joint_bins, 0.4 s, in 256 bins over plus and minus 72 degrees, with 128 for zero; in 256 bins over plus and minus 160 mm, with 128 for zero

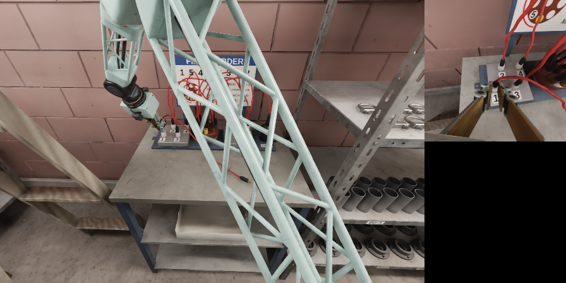R joints -27 38 94 -43 38 89, 904 289 108, 45 -25 -86, -48 -88 0, 15. Torso joints 28. Base. Head -12 37. Camera 65 192 612, 78 -17 -60, -21 -98 0

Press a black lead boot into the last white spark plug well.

128 129 129 127 127 130 0 128 128 128 128 128 128
